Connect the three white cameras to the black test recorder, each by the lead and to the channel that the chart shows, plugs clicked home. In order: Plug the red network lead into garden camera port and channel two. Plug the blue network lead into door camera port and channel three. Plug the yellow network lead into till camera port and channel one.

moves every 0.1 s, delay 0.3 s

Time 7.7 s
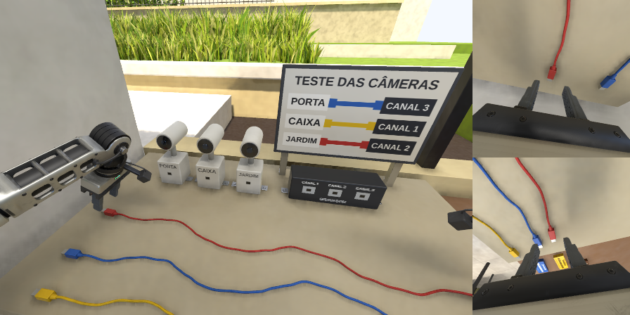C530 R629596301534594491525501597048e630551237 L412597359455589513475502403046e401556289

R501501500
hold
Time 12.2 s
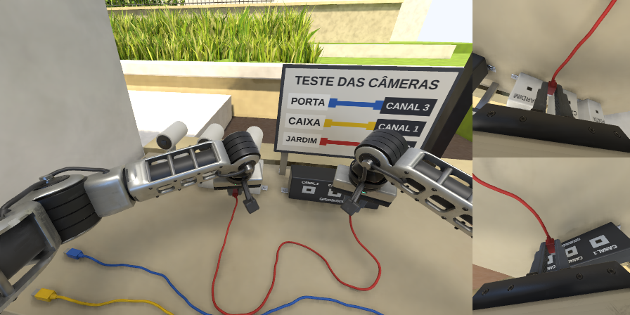C530 R573593350516592535409500542015e607561277 L506593364498586551400500496015e442553307

R500510507501492500500 L503510507500507499500
R501505503500496500500 L500505503500504500500
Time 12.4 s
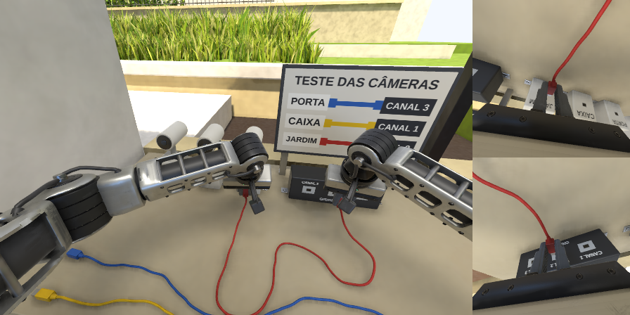C530 R571596355511593536405500530015e605561278 L511595366504586550400500508015e444554307

L500502501
R500500500
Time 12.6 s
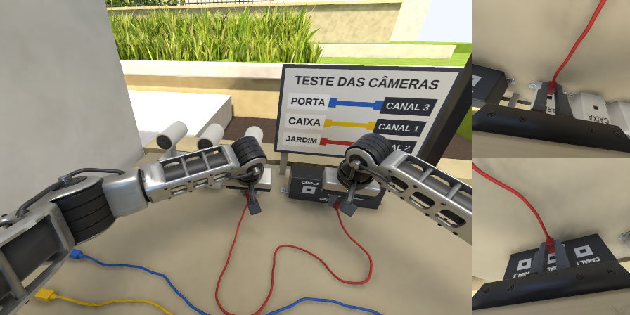C530 R570599357508592538402500522015e606562278 L512598368508586550401501515015e444554307

hold
hold
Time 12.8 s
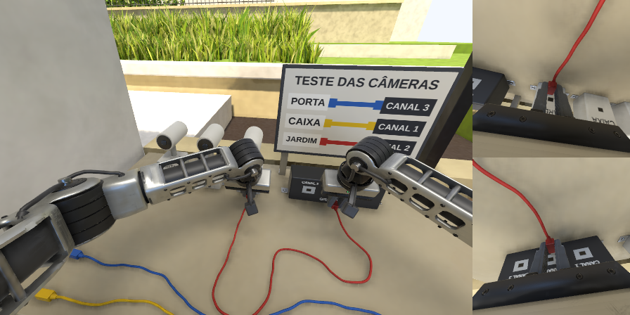C530 R571599358507592538402500519015e606562278 L512599368509586550402500518015e444555307

R502500502 L499500502
R504500503 L498499504
R506500505500499500500 L497499507500501500500
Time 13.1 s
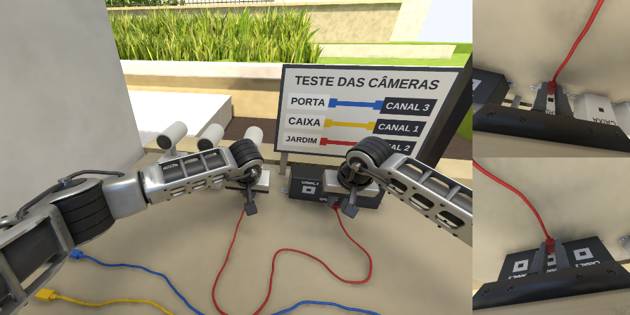C530 R571599358507592538402500520015e606562278 L512599369509586550402500518015e444555307

R508500506 L496499510
R508500507 L497499510
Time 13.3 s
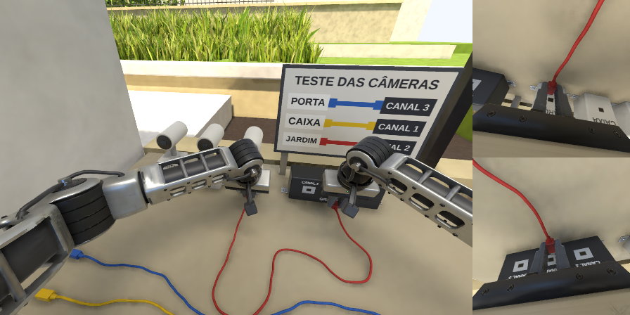C530 R571600358507592537402500520015e605562278 L512599369509586550402500518015e444554307

R506499508 L499499509500501500500
R503499508 L500500508
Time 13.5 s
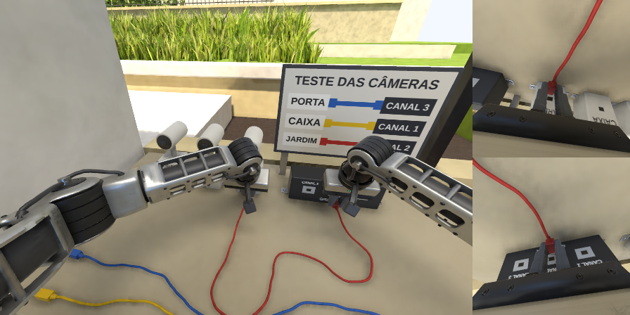C530 R573600359507592538402500519015e606561278 L511599371510586549402500519015e444554307

R502500508 L501500508
R501501508 L502500508
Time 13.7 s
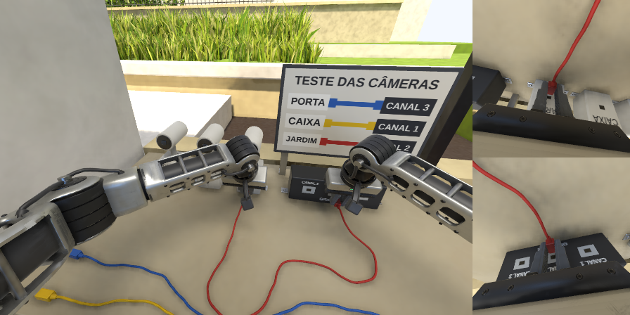C530 R574600361507592537402500519015e605561279 L511599373510586549402500519015e445554307

R502501509 L502500509
R502501510500500500500 L502500511
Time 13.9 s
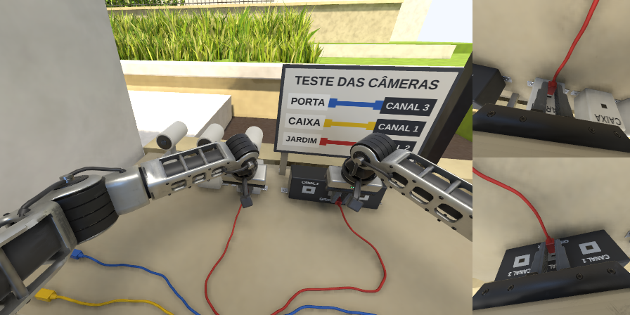C530 R575599363507592538402500519015e604560280 L511599375510586549402500519015e446553307

R502501510 L502500510
R502501511 L502500511
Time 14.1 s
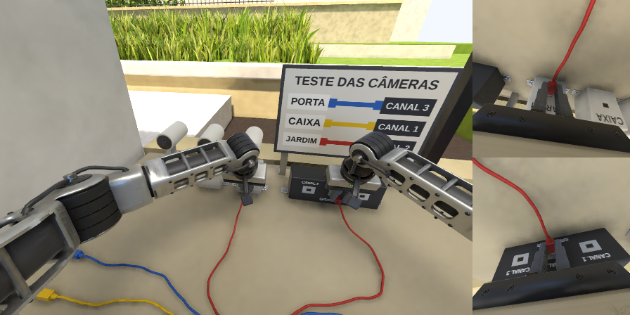C530 R575599364507593537402500519015e603560281 L511599376510587549402500519015e448553308

R502501510 L502500511
R502501508
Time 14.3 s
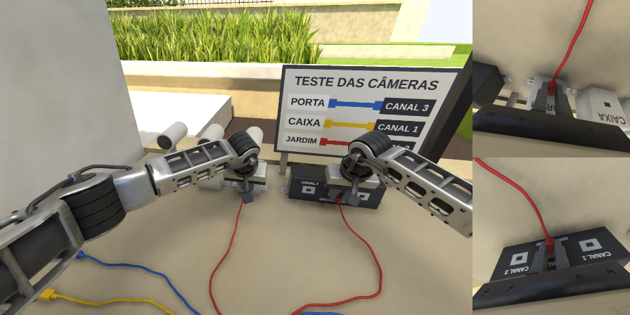C530 R575599365507593536402500519015e602560282 L512599378510587548402500519015e449552308

hold
R501501505 L501500505
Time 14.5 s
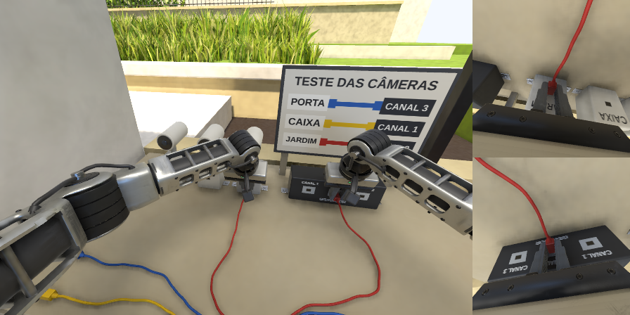C530 R576599366507593536402500519015e602560283 L512599379509587548402500519015e450552308

R501501503e500505498 L501500503
R500501500 L500500500
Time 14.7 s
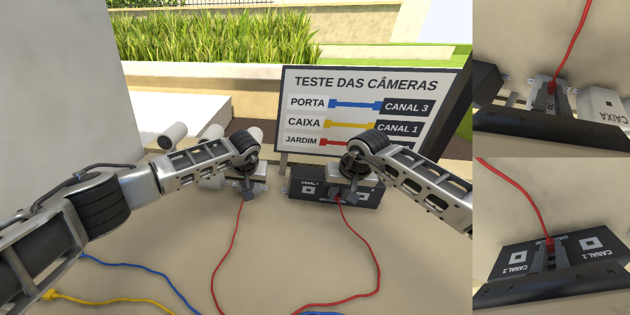C530 R576599367507593535402500519015e602560283 L512599379509587548402500519015e450552308

R500501498 L499500498
L499500498
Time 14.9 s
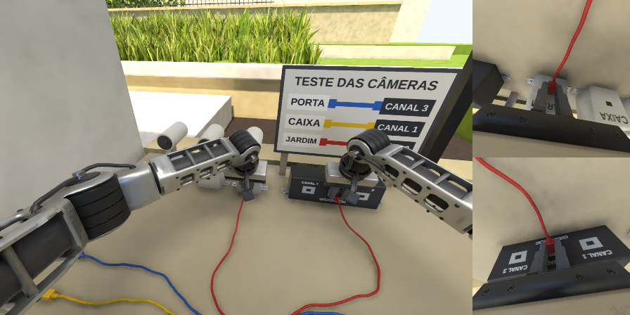C530 R576599366507593536402500519015e602560282 L512599378509587548402500519015e449552308

hold
L500500498
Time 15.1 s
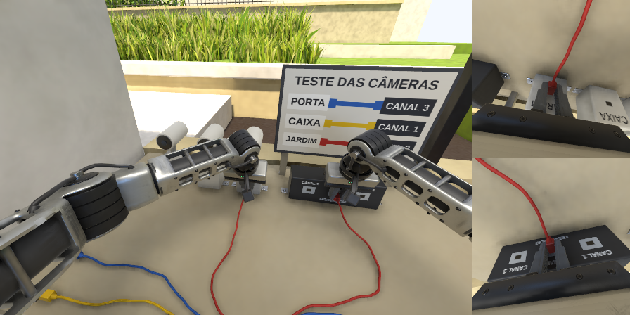C530 R575599365507593537402500519015e602561281 L512599378510587549402500519015e448552307

hold
R500501498499500500519 L499500498499500500519
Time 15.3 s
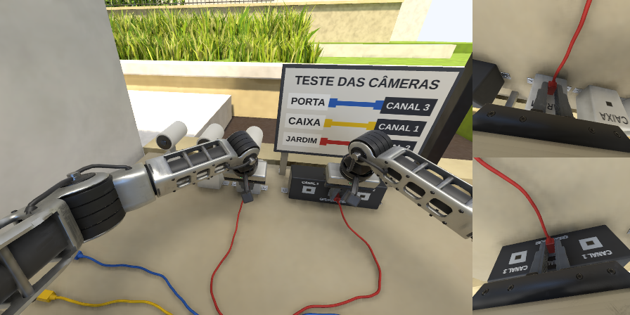C530 R575599365507592538402500519015e603561281 L511599377510586550402500520015e448553307

hold
hold
hold
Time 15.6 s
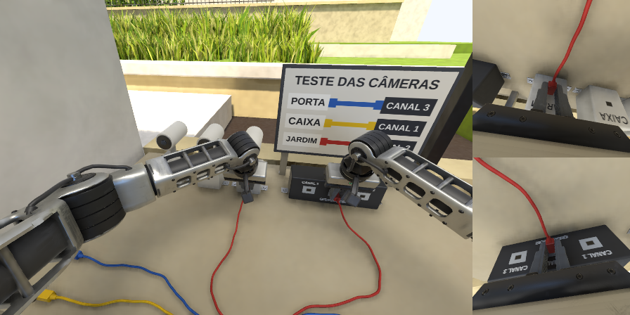C530 R575599365507592538402500519015e603561281 L512599378510586550402500520015e448553307

R500499500500500500507 L500500499500500501507
R499494497 L500495496
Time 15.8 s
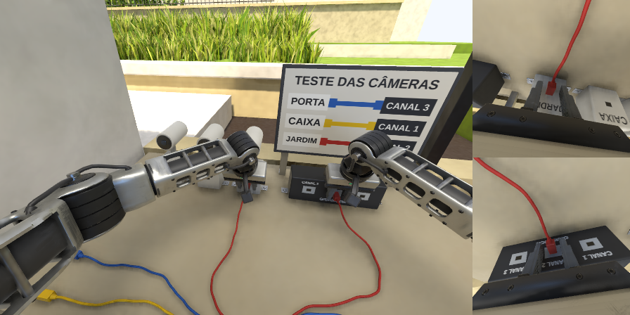C530 R575600365507593537402500519034e603561281 L511599377510587549402501520034e448553307

R499488494 L499490492500499500500
R500482488500501500500 L493484487500498499500
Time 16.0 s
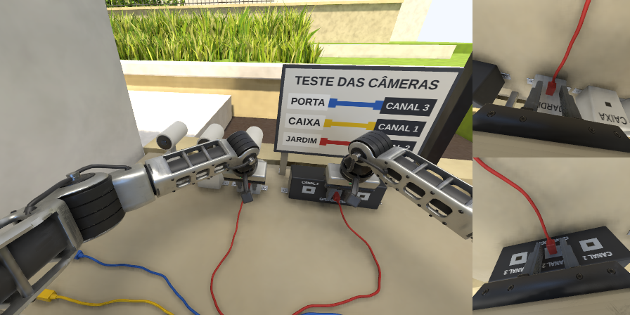C530 R575600365507593537402500519041e603561281 L511599377510587549402500520041e448553307

R503479483500504500500 L487481482500496500500e482498500
R509484478500508500500 L478485481500491500500
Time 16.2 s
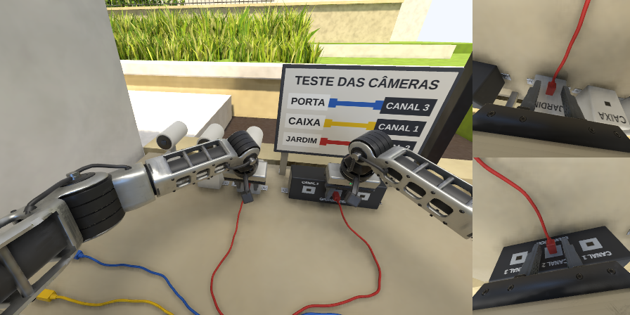C530 R575598364507593537402500519041e603560280 L511597376510587549402500520041e446552308

R516492475500512500503 L469493482500487500503
R520499473500516500500 L462499483500484500500
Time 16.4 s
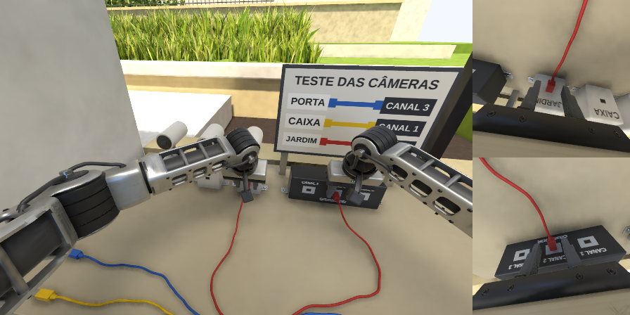C530 R575594361508593537402500520041e606559279 L509594373509586549402500518041e442551307

R523502473500518500500 L459503483499482500500
R524503472499518500500 L457505483499481500500
